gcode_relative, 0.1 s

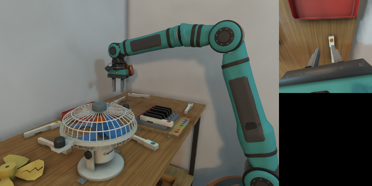R 798 -169 94, -1 1 -100, 100 -2 -1, 38. Camera 344 803 373, 30 -91 -27, -95 -32 2

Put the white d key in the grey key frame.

G91 G1 X3.4 Y-2.8 Z-6.6 A0.2 B-0.1 C-1.0 S38.0
